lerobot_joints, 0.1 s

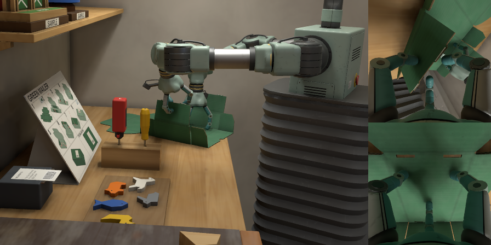R joints 84 20 -106 78 -115 84 65, 553 -100 879, -1 1 -100, -86 51 1, 95, tips 0 -56 147, 47 27 148, -49 27 147. L joints 87 31 -94 86 -96 75 -1, 556 64 996, 0 -45 -89, 86 -45 23, 52, tips 0 34 135, 29 -17 135, -30 -17 135. Torso joints 427. Base. Camera -312 1636 1438, 45 -85 -27, -88 -48 5
{"right_j1.pos": 84.4, "right_j2.pos": 19.8, "right_j3.pos": -106.4, "right_j4.pos": 78.2, "right_j5.pos": -115.2, "right_j6.pos": 84.0, "right_j7.pos": 65.4, "right_grip.pos": 67, "right_thumb_x.pos": 0.0, "right_thumb_y.pos": -56.1, "right_thumb_z.pos": 146.7, "right_index_x.pos": 46.7, "right_index_y.pos": 27.3, "right_index_z.pos": 147.8, "right_middle_x.pos": -48.9, "right_middle_y.pos": 27.0, "right_middle_z.pos": 146.7, "left_j1.pos": 87.4, "left_j2.pos": 31.1, "left_j3.pos": -93.5, "left_j4.pos": 86.2, "left_j5.pos": -96.4, "left_j6.pos": 74.8, "left_j7.pos": -0.6, "left_grip.pos": 37, "left_thumb_x.pos": 0.0, "left_thumb_y.pos": 34.3, "left_thumb_z.pos": 135.2, "left_index_x.pos": 29.0, "left_index_y.pos": -16.9, "left_index_z.pos": 135.0, "left_middle_x.pos": -29.6, "left_middle_y.pos": -17.1, "left_middle_z.pos": 134.9, "t1.pos": 426.8, "forward.pos": 0.0, "left.pos": 0.0, "turn_left.pos": 0.0}

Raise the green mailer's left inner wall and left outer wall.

{"right_j1.pos": 86.0, "right_j2.pos": 21.0, "right_j3.pos": -105.8, "right_j4.pos": 80.8, "right_j5.pos": -115.3, "right_j6.pos": 84.5, "right_j7.pos": 66.5, "right_grip.pos": 66, "right_thumb_x.pos": 0.0, "right_thumb_y.pos": -56.0, "right_thumb_z.pos": 146.8, "right_index_x.pos": 45.7, "right_index_y.pos": 27.3, "right_index_z.pos": 147.8, "right_middle_x.pos": -49.0, "right_middle_y.pos": 27.3, "right_middle_z.pos": 147.2, "left_j1.pos": 89.6, "left_j2.pos": 36.2, "left_j3.pos": -95.8, "left_j4.pos": 87.5, "left_j5.pos": -96.3, "left_j6.pos": 77.9, "left_j7.pos": -5.2, "left_grip.pos": 36, "left_thumb_x.pos": 0.0, "left_thumb_y.pos": 33.7, "left_thumb_z.pos": 135.1, "left_index_x.pos": 28.8, "left_index_y.pos": -17.1, "left_index_z.pos": 135.1, "left_middle_x.pos": -29.5, "left_middle_y.pos": -16.6, "left_middle_z.pos": 135.0, "t1.pos": 426.9, "forward.pos": 0.1, "left.pos": 0.1, "turn_left.pos": 0.0}
